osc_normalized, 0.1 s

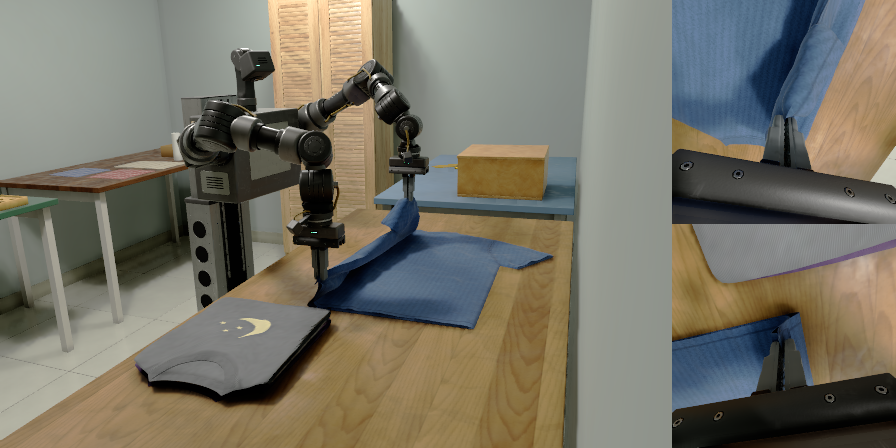R 602 -444 79, 0 0 -100, -99 -14 0, 4. L 597 66 156, -1 0 -100, -99 -14 1, 3. Base. Camera 1278 -1471 527, -51 82 -26, 86 51 -4

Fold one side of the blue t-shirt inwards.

[0.027, 0.005, -0.029, 0.000, 0.000, 0.000, 0.93, 0.080, 0.010, -0.068, 0.000, 0.000, 0.000, 1.00, 0.000, 0.000, 0.000]
